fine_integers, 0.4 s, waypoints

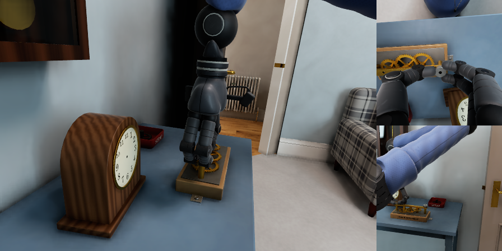R 583 -16 80, 0 0 -100, -5 100 0, 10, tips 0 -18 158, 15 14 160, -15 15 159. Base. Camera 443 401 299, 38 -87 -32, -91 -42 7
58277,-1552,7950,-827,31396,-2,998,0,-1789,15831,1517,1400,15981,-1517,1517,15939,0,0,0

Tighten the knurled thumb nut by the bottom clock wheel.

58134,-1454,8036,10360,29575,40,0,0,-1288,15631,1517,1001,15784,-1517,1221,15845,-2,-1,1
